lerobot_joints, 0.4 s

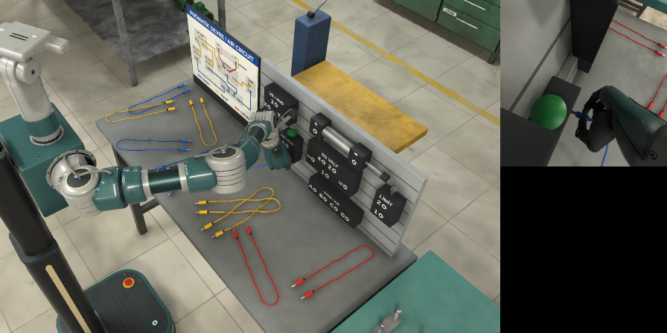R joints 95 31 -115 72 -95 64 -36, 690 -164 99, 31 47 -82, -1 -87 -50, 0, tips 19 36 106, 19 56 108, 6 45 62, -11 43 55, -22 42 50. Torso joints 677. Base. Camera -64 -973 1277, 41 53 -74, 79 -61 0
{"j1.pos": 95.2, "j2.pos": 31.5, "j3.pos": -115.5, "j4.pos": 71.6, "j5.pos": -95.3, "j6.pos": 64.4, "j7.pos": -35.9, "grip.pos": 0, "thumb_x.pos": 18.6, "thumb_y.pos": 35.7, "thumb_z.pos": 105.8, "index_x.pos": 18.9, "index_y.pos": 56.2, "index_z.pos": 107.5, "middle_x.pos": 6.3, "middle_y.pos": 45.3, "middle_z.pos": 62.4, "ring_x.pos": -10.7, "ring_y.pos": 43.2, "ring_z.pos": 55.4, "little_x.pos": -22.1, "little_y.pos": 42.0, "little_z.pos": 50.4, "t1.pos": 677.0, "forward.pos": 0.0, "left.pos": 0.0, "turn_left.pos": 0.0}

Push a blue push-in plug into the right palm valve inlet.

{"j1.pos": 94.8, "j2.pos": 30.6, "j3.pos": -115.2, "j4.pos": 69.8, "j5.pos": -94.8, "j6.pos": 64.6, "j7.pos": -36.4, "grip.pos": 0, "thumb_x.pos": 21.6, "thumb_y.pos": 58.2, "thumb_z.pos": 91.3, "index_x.pos": 23.8, "index_y.pos": 35.7, "index_z.pos": 92.0, "middle_x.pos": 6.3, "middle_y.pos": 45.3, "middle_z.pos": 62.5, "ring_x.pos": -10.9, "ring_y.pos": 43.3, "ring_z.pos": 54.9, "little_x.pos": -21.4, "little_y.pos": 41.5, "little_z.pos": 50.3, "t1.pos": 677.0, "forward.pos": 0.1, "left.pos": 0.0, "turn_left.pos": 0.0}
